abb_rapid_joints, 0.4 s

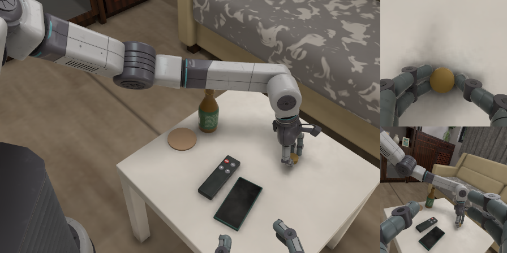R joints 49 22 -1 111 109 -86 23, 638 -110 840, -5 100 -7, 94 7 33, 61, tips 0 -40 145, 12 38 146, -12 38 146. L joints 69 24 -21 48 -143 70 -118, 832 326 470, 28 -8 -96, -42 -91 -4, 27, tips 0 22 145, 12 -22 147, -12 -23 147. Torso joints 40. Camera 559 -341 1327, -2 67 -74, 100 4 0
T_ROB_R: MoveAbsJ [49.5,22.0,-0.6,111.4,109.3,-86.2,23.1], vmax, fine, tool0;
T_ROB_R: g_MoveTo 60.7;
T_ROB_R: Set_thumb [0.0,-39.5,145.4];
T_ROB_R: Set_index [11.5,38.3,146.3];
T_ROB_R: Set_middle [-11.5,38.3,146.3];
T_ROB_L: MoveAbsJ [69.1,23.5,-20.8,47.5,-143.3,70.1,-118.0], vmax, fine, tool0;
T_ROB_L: g_MoveTo 27.5;
T_ROB_L: Set_thumb [0.0,22.3,145.2];
T_ROB_L: Set_index [11.5,-22.1,147.0];
T_ROB_L: Set_middle [-11.5,-22.5,146.9];
Set_torso [39.5];

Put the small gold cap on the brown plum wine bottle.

T_ROB_R: MoveAbsJ [49.5,22.0,-0.6,111.5,109.3,-86.2,23.2], vmax, fine, tool0;
T_ROB_R: g_MoveTo 60.8;
T_ROB_R: Set_thumb [0.0,-39.9,145.4];
T_ROB_R: Set_index [11.5,38.6,146.3];
T_ROB_R: Set_middle [-11.5,38.6,146.3];
T_ROB_L: MoveAbsJ [69.0,23.4,-20.7,47.2,-143.0,70.0,-118.2], vmax, fine, tool0;
T_ROB_L: g_MoveTo 10.9;
T_ROB_L: Set_thumb [0.0,15.9,143.2];
T_ROB_L: Set_index [11.5,-15.9,145.0];
T_ROB_L: Set_middle [-11.5,-15.8,145.3];
